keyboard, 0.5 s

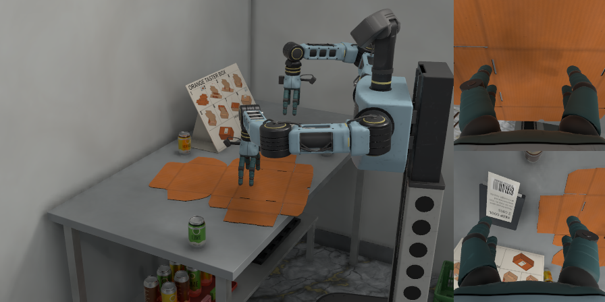R 252 731 2208, 0 100 0, -20 0 -98, 112, tips 19 -66 131, 19 66 131, -19 66 131, -19 -66 131. L 76 863 1863, 1 100 0, 22 0 97, 112, tips 19 66 131, 19 -66 131, -19 -66 131, -19 66 131. Base. Camera 922, 0 38 92, 100 0 0

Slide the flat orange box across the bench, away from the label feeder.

L> s2
